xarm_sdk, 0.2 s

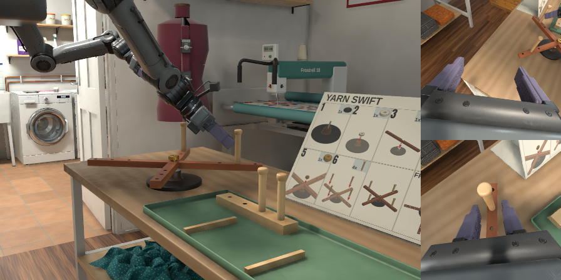R 467 -474 128, 63 -36 -69, -50 -86 0, 40. L 538 83 287, 40 -72 -56, -90 -43 -9, 94. Base. Camera -208 -1422 331, 54 83 -17, 84 -55 0
right.set_servo_cartesian([466.7, -473.6, 128.0, -180.0, -46.5, -30.1])
right.set_gripper_position(359)
left.set_servo_cartesian([538.2, 83.2, 286.5, -170.4, -55.4, -72.5])
left.set_gripper_position(850)
base.move(0.0, 0.0, 0.0)

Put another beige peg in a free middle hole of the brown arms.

right.set_servo_cartesian([436.2, -482.7, 147.7, -180.1, -46.0, -31.0])
left.set_servo_cartesian([538.1, 83.0, 286.4, -170.4, -55.4, -72.5])
